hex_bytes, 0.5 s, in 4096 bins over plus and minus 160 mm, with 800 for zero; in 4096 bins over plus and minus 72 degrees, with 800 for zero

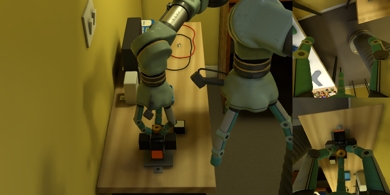R -23 753 864, 0 100 0, -77 0 64, 28, tips 0 -22 147, 19 10 147, -19 11 146. L 147 556 601, 0 100 0, -21 0 98, 142, tips 0 82 147, 71 -41 147, -71 -41 147. Camera 862, -4 60 80, 100 7 0

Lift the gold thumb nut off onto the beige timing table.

7FE7FA7F48037FAE51CAF8008008008008008007F780A802800800800800800800000800800800800800800800800800
